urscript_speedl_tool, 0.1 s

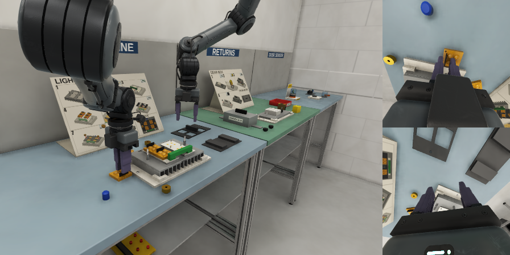R -6 266 906, 0 100 0, 100 0 -10, 61. L -190 343 609, 0 100 0, -79 0 61, 17. Base. Camera 381, 2 32 95, 100 -5 0

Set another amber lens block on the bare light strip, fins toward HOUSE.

speedl(in_tool([0.000, 0.000, 0.000, 0.00, 0.00, 0.00]), a=5) # right
rq_move(90) # right
speedl(in_tool([0.000, -0.005, 0.009, 0.00, 0.00, 0.00]), a=5) # left
rq_move(255) # left
set_base([0.000, 0.000, 0.00])
